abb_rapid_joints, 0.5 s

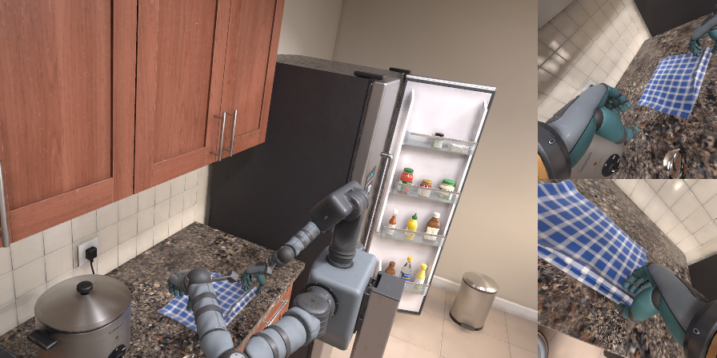R joints 95 64 -123 135 31 -64 91, 388 -183 941, 0 0 -100, 100 0 0, 31, tips 15 24 124, 21 70 125, 4 70 125, -13 71 122, -27 72 109. L joints 90 79 -78 121 94 -51 3, 431 189 1113, 16 -13 -98, -75 63 -21, 38, tips 15 -20 125, 21 -74 125, 4 -73 125, -13 -73 121, -27 -76 109. Torso joints 792. Camera -118 1004 1886, 37 -86 -35, -89 -43 14
T_ROB_R: MoveAbsJ [95.4,63.7,-122.7,134.7,30.6,-63.6,90.9], vmax, fine, tool0;
T_ROB_R: g_MoveTo 31.2;
T_ROB_R: Set_thumb [14.6,23.7,124.1];
T_ROB_R: Set_index [21.0,69.9,125.4];
T_ROB_R: Set_middle [3.9,69.9,125.2];
T_ROB_R: Set_ring [-12.8,70.9,121.8];
T_ROB_R: Set_little [-27.3,72.4,109.4];
T_ROB_L: MoveAbsJ [90.2,79.2,-78.3,121.2,93.9,-51.0,3.0], vmax, fine, tool0;
T_ROB_L: g_MoveTo 38.1;
T_ROB_L: Set_thumb [15.1,-20.2,124.6];
T_ROB_L: Set_index [20.5,-73.6,125.3];
T_ROB_L: Set_middle [3.9,-73.0,125.5];
T_ROB_L: Set_ring [-12.8,-73.3,121.4];
T_ROB_L: Set_little [-27.4,-75.7,109.2];
Set_torso [791.9];

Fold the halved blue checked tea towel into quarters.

T_ROB_R: MoveAbsJ [95.3,63.6,-122.7,134.7,30.6,-63.6,91.0], vmax, fine, tool0;
T_ROB_R: g_MoveTo 17.2;
T_ROB_R: Set_thumb [14.7,31.0,124.1];
T_ROB_R: Set_index [21.0,61.3,125.5];
T_ROB_R: Set_middle [3.9,61.3,125.3];
T_ROB_R: Set_ring [-12.8,61.2,121.8];
T_ROB_R: Set_little [-27.3,63.8,109.4];
T_ROB_L: g_MoveTo 38.5;
T_ROB_L: Set_thumb [15.3,-19.7,124.9];
T_ROB_L: Set_index [20.5,-73.8,125.3];
T_ROB_L: Set_middle [4.1,-73.6,125.1];
T_ROB_L: Set_ring [-13.2,-72.8,121.7];
T_ROB_L: Set_little [-27.3,-75.7,109.1];
